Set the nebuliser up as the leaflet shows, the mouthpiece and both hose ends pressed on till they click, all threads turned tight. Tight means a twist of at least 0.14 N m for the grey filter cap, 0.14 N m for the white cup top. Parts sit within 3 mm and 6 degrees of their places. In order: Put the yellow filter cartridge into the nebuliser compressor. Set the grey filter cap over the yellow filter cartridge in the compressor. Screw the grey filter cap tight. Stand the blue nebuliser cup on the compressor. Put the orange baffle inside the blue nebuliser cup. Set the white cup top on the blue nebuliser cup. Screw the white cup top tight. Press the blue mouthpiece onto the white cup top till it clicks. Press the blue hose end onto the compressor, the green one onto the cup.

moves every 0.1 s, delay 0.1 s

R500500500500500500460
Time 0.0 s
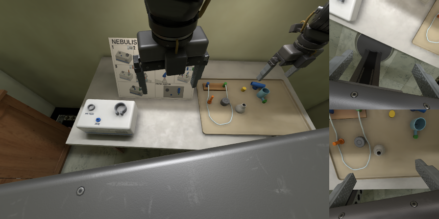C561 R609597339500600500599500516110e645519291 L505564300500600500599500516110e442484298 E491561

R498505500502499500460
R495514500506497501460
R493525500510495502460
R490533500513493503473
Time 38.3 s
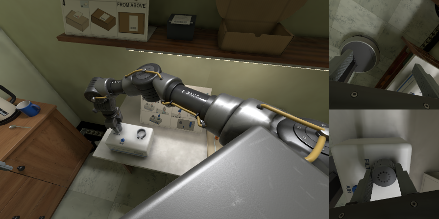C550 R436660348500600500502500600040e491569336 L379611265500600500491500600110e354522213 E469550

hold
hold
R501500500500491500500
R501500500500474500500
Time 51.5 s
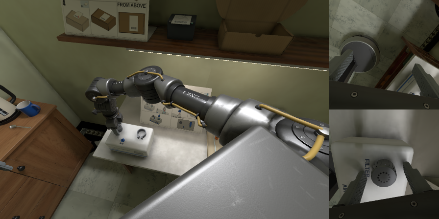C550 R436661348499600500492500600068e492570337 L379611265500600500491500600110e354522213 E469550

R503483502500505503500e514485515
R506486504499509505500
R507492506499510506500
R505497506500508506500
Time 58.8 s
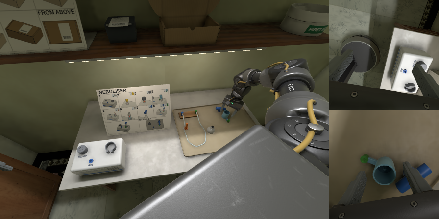C550 R610679388494600493423500564068e610570343 L379611265500600500491500600110e354522213 E469550

hold
hold
R500500500
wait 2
R500500500500500500463
hold
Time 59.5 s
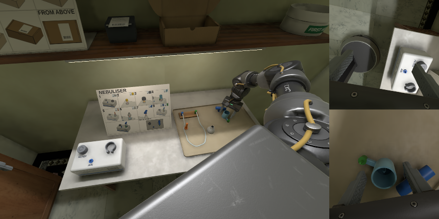C550 R610680388494600493423500564068e609571344 L379611265500600500491500600110e353522213 E469550

hold
hold
hold
hold
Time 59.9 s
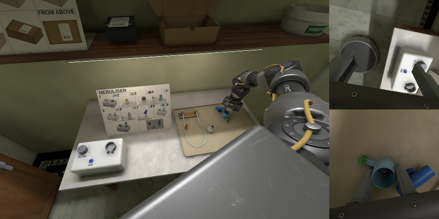C550 R610680388494600493423500564039e609571344 L379611265500600500491500600110e354522213 E469550

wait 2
R500491499
R497483498
R488477495500500501500
R476478490
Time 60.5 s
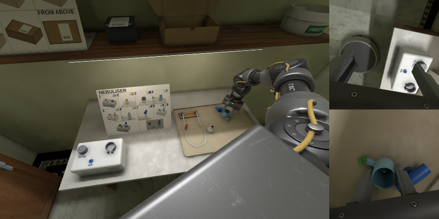C550 R610676387495600493423500564039e611569343 L379611265500600500491500600110e353522213 E469550

R463480486499501501500e510483494
R454482482499502501500e507485497
R446484479499502501500
R440486476499502501500
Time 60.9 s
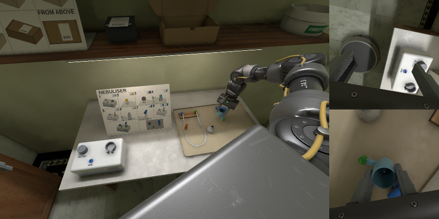C550 R592668381493600493425499566039e616561340 L379611265500600500491500600110e354522213 E469550

R437487475498502501500
R435487474498503501500
R434488475
R434488474499502501500
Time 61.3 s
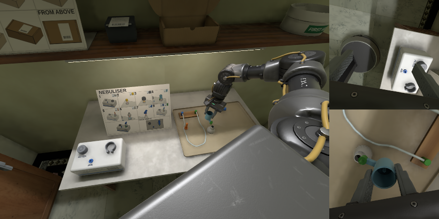C550 R566663371492599492427500568039e612561344 L379610265500600500491500600110e353522213 E469550

R436488474499502501500e472498519
R436487475499503501500
R436487475499503501500
R435487474499503501500
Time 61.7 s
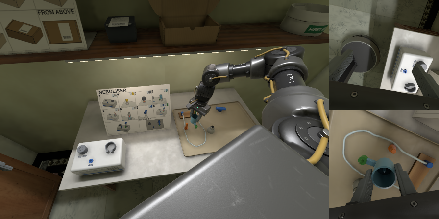C550 R541658361491599492430500571039e599561352 L379611265500600500491500600110e354522213 E469550

R435487474499502501500
R436487474499502501500e445499520
R436487474499503500500
R435487474499503500500
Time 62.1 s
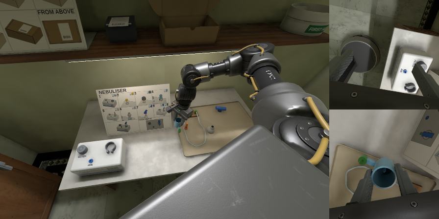C550 R515652351490599491432500573039e578560360 L379610265500600500491500600110e354522213 E469550

R435488474499502501500
R436489475500502501500
R435490475
R435491475500501500500e429498496
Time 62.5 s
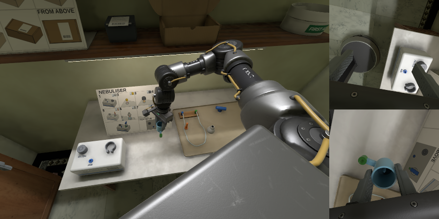C550 R489648341489599491434500575039e552561363 L379610265500600500491500600110e354522213 E469550

R435493475500501500500e429495491
R436495475
R439497476501500500500
R443499479501500499500
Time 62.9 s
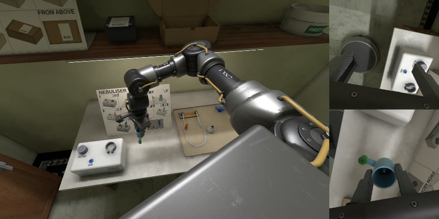C550 R464646332490599491435500576039e526560358 L379611265500600500491500600110e354522213 E469550

R447501481502499499500
R453503483502499499500
R458503485502498499500
R464503486
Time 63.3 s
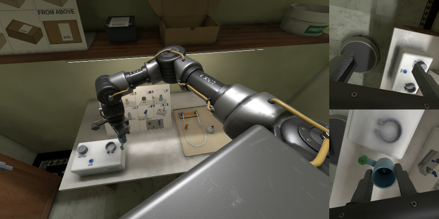C550 R445647325492599493434500575039e505561348 L379611265500600500491500600110e354522213 E469550

R470503488501499500500e470493479
R475503491501499500500e472488480
R480502494
R486503495
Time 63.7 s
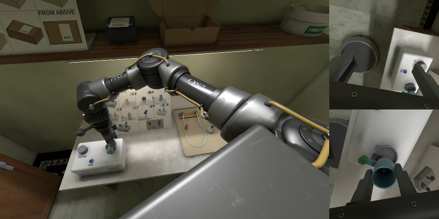C550 R434649321493600494433500574039e493559340 L379611265500600500491500600110e354523213 E469550

R493502497
hold
hold
hold
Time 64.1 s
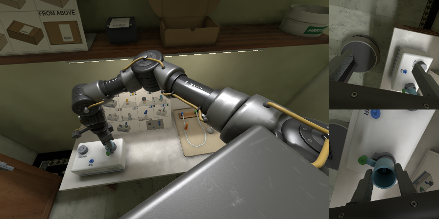C550 R432650320493600494433500574039e492560339 L379612265500600500491500600110e354523213 E469550

R500500500
hold
R499502501500499499500
R500504501
R500505501
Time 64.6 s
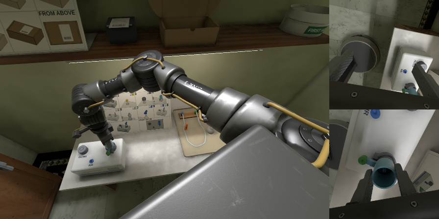C550 R432650321493600494432500573039e491560338 L379611265500600500491500600110e354523213 E469550

R500506500
R500506500
R500506500
R500505500
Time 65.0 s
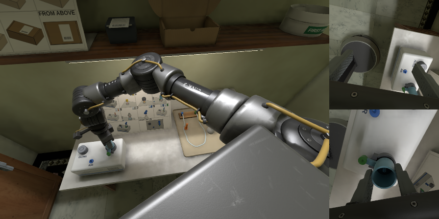C550 R432653321494600494432500573039e491562338 L379611265500600500491500600110e353523213 E469550

R500505500
R501505500
R501506500
R501506500
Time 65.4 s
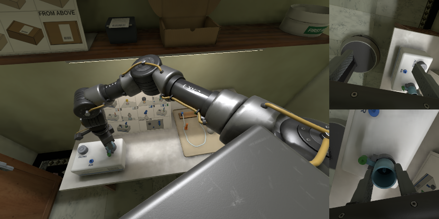C550 R432655321494600494432500573039e491563338 L379611265500600500491500600110e354523213 E469550

R500506500
R500505500
R500504500
hold
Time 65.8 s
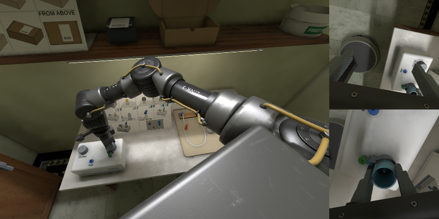C550 R432657321494600494432500573039e491565337 L379611265500600500491500600110e354523213 E469550

hold
R500500500500500500517
hold
hold
R501498500
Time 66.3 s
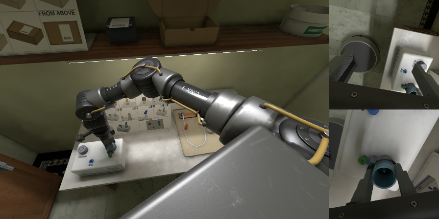C550 R432658321494600494432500573052e491565337 L379611265500600500491500600110e354523213 E469550

R501491499
R502483501500500501500
R509479504499502502500
R518482509498504502500
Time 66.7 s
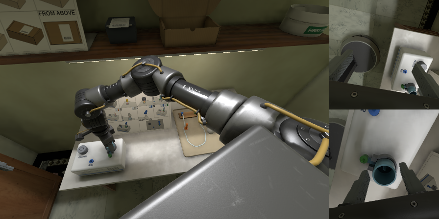C550 R432653321493600494432500573056e493562340 L379612265500600500491500600110e354523213 E469550

R531494516496507504500
R541508521495509505500e552510535
R550519525495512507500e566517537
R555521527495513508500
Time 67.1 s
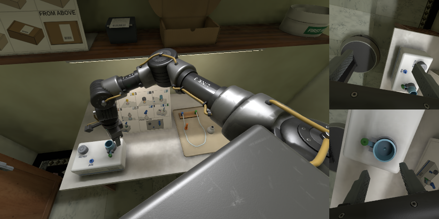C550 R445652327486599490440500580056e512563352 L379611265501600500491500600110e354523213 E469550

R559519527494513508500
R560514527495512508500
R561510526496512508500
R562506526496512508500e588508505
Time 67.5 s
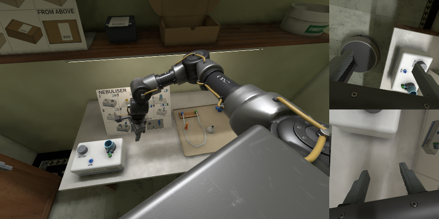C550 R468658338473596488455499589056e546571361 L379610265501600500491500600110e354522213 E469550

R563503525496512508500e588502498
R564500525496512508500e588500490
R564500524497512508500e585499483
R562500525498512509500e579496477
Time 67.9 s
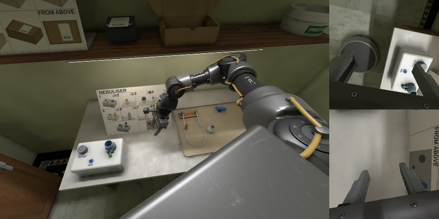C550 R493660348461591488471500596056e581571358 L379611265501600500491500600110e354523213 E469550

R560502523498512509500
R556503522498512509500
R552505519499511508500
R547507517499510508500
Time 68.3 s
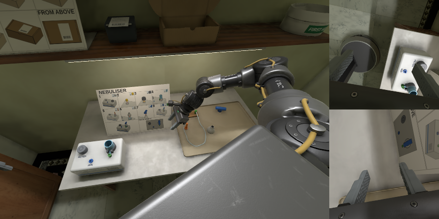C550 R516660356449586493487500599056e606569346 L379611265500600500491500600110e353522213 E469550

R541508515499509507500
R535509513500509506500
R528510511500507505500
R523512509500506504500
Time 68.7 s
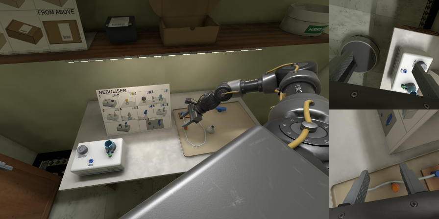C550 R532664362441581500499500600056e617569338 L379611265500600500491500600110e353522213 E469550

R515513505
R509512503500502501500
R503508501
hold
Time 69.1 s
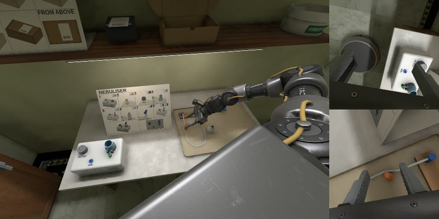C550 R538668364439579502503500600056e618570337 L379611265500600500491500600110e353522213 E469550

hold
hold
R500506500
R501512501
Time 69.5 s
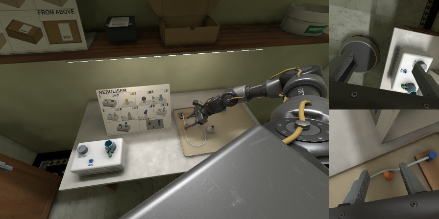C550 R538669364439579502504500600056e618571337 L379611265500600500491500600110e354522213 E469550

R501515501
R501512500
hold
R500502500
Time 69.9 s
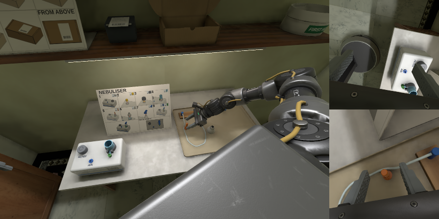C550 R538674364439579502503500600056e617573337 L379611265500600500491500600110e354522213 E469550

hold
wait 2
R500500500500500500460
R500500500500500500460
R500500499500500500460
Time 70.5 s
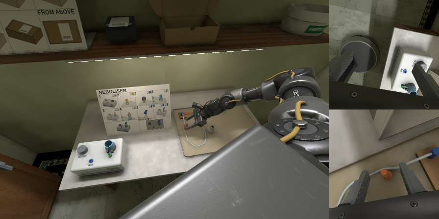C550 R538674364439579502503500600050e617573337 L379611265500600500491500600110e354522213 E469550

R500500499500500500460
R500499500500500500470
hold
hold
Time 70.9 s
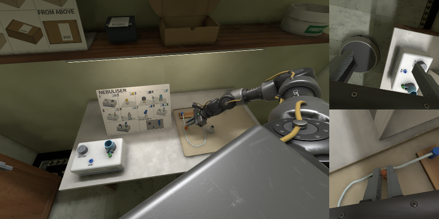C550 R538674364439579502503500600010e617573337 L379611265500600500491500600110e354522213 E469550

hold
hold
hold
R500491500
R500481500
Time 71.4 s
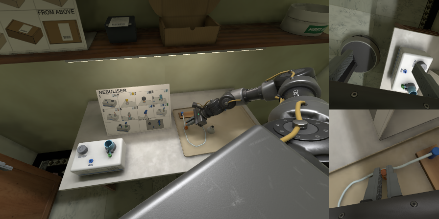C550 R538674364439579502503500600010e617573337 L379611265500600500491500600110e354522213 E469550

R500469500e510481496
R496464498
R481465492500497500500
R464472484500493500500
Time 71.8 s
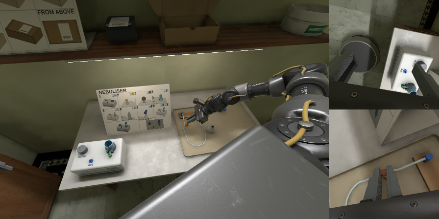C550 R537662364439579503504500600010e620566336 L379611265500600500491500600110e353522213 E469550

R447480478500490500500
R440486475499489500500
R434486473499488501500e459509529
R435483472500488501500e455506529
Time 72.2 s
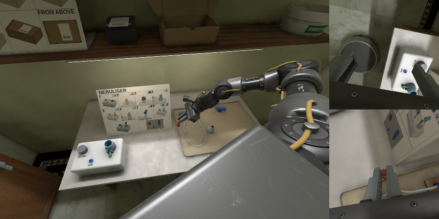C550 R516654355439579494490500600010e609569345 L379611265500600500491500600110e354522213 E469550

R437478472500489502500e453503527
R438474472500490502500e452500525
R439471473499491503500e450497523
R440470473499491503500
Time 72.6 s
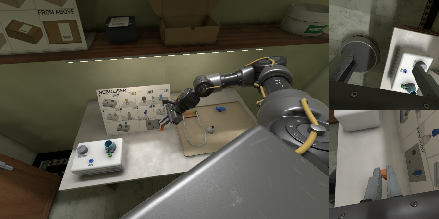C550 R491645345438577485476500597010e590569355 L379611265500600500491500600110e353522213 E469550

R439473473499491502500
R438477473499490502500
R438483474500490501500
R442489475500490500500e433494507
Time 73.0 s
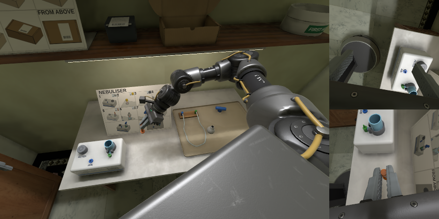C550 R467635334439575476463500593010e566568361 L379611265500600500491500600110e354522213 E469550

R446495477501490499500e433495502
R451500480501491498500e439496498
R458503483502492498500
R463503485502493498500
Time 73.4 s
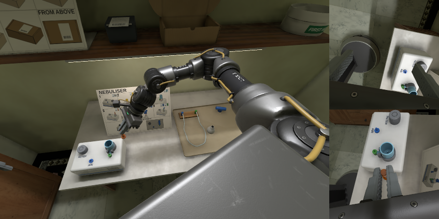C550 R446634326444577469451500587010e542566361 L379611265500600500491500600110e354522213 E469550

R469504488501494499500
R474503490501495499500
R481504493501496499500
R486503494501497499500
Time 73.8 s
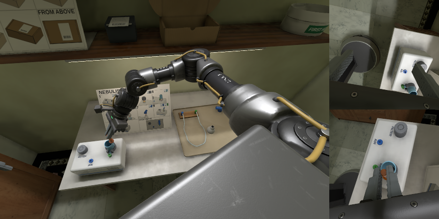C550 R434635321448578466444500583010e528566358 L379610265500600500491500600110e354522213 E469550

R492503497
hold
hold
hold
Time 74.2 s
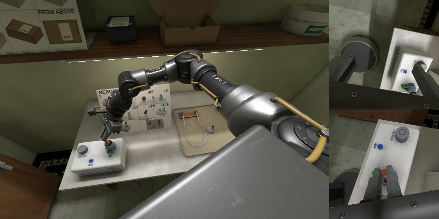C550 R431636320449579465443500582010e525567357 L379611265500600500491500600110e354522213 E469550

hold
hold
R501501500
R501503501
R501504501
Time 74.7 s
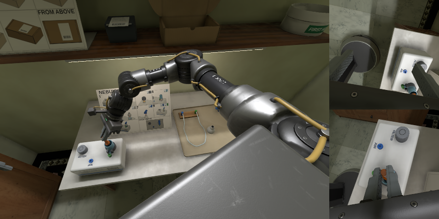C550 R431636320449579465443500582010e526567357 L379611265500600500491500600110e354522213 E469550

R501505501
R500506500
R500506500
R500505500
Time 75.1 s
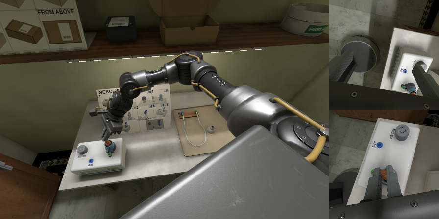C550 R431639320449579465443500582010e525569357 L379610265500600500491500600110e354522213 E469550

R500505500
R500506500
R500506500
R500505500
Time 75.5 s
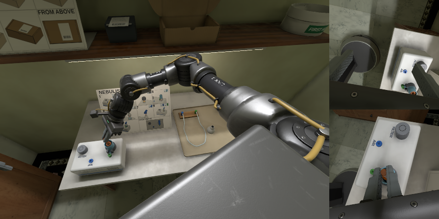C550 R431641320449579465443500582010e525570357 L379610265500600500491500600110e354522213 E469550

R500505500
R500506499
R500506499
R500506500
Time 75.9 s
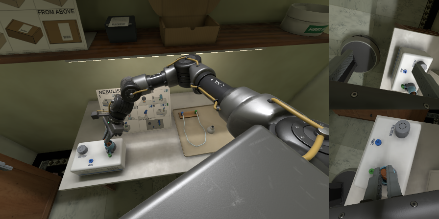C550 R431643320449579465443500582010e525572356 L379610265500600500491500600110e354522213 E469550

R501505500
R501506500
R500506500
R500506500
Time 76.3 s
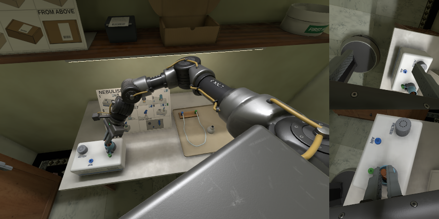C550 R431645320449579465443500582010e525573356 L379610265500600500491500600110e354522213 E469550

R500506500
R501506500
R500505500
R500505500e501499500
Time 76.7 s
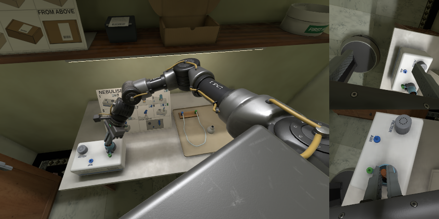C550 R431648320449579465443500582010e525575356 L379611265500600500491500600110e354522213 E469550

R500505500
hold
hold
hold
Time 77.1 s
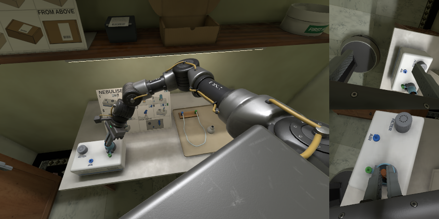C550 R431649320449579465443500582010e524575355 L379611265500600500491500600110e354522213 E469550

R500500500500500500540
R500500500500500500540
R500500500500500500540
R500498500500500500540
R501491500500500500540
R504485501500500500532
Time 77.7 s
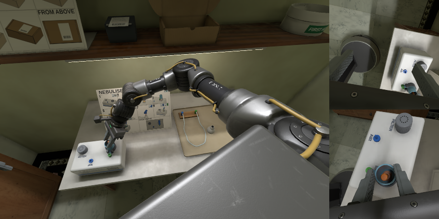C550 R431649320449579465443500582050e525574356 L379611265500600500491500600110e354522213 E469550

R516485503501500499500
R530491506501501498500
R543500509502501497500
R551508511502500496500
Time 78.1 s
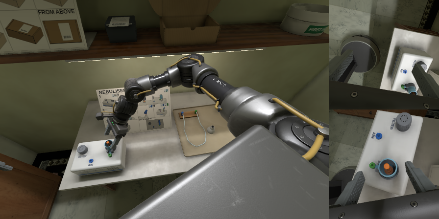C550 R437644322450580466443500582076e530571358 L379611265501600500491500600110e354522213 E469550

R559515512503500496500e544499508
R563518514503501495500e550497507
R567520515504501495500
R567518515504500494500
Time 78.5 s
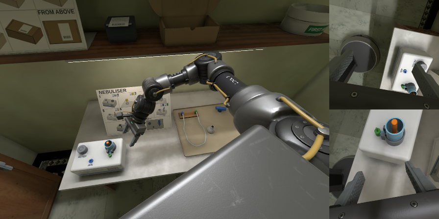C550 R462650327455584470444500583076e553570361 L379611265501600500491500600110e354522213 E469550

R569516516504499493500
R568513517504499493500e549491497
R568511518504498493500
R569509519505498492500
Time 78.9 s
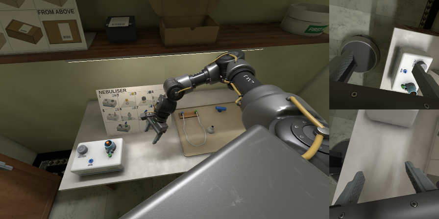C550 R486656332461589474444499583076e568569361 L379610265500600500491500600110e353522213 E469550

R570506521506498492500
R570503522506497492500
R569502522506497491500e543485486
R570503522506497491500e541485484
